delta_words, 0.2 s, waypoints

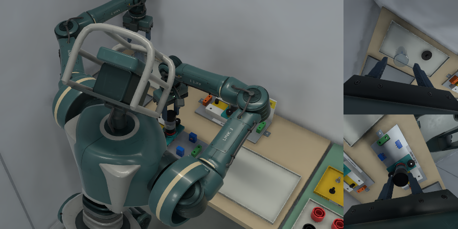R 6 1054 1007, 0 100 0, -83 0 -55, 38. L -125 1039 1402, -1 100 1, 94 2 -35, 70. Base. Camera 1192, 1 72 69, 100 -1 0

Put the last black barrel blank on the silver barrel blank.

R left 1 down 7 away 1 tipaway 0 close 10 L right 0 B500500500
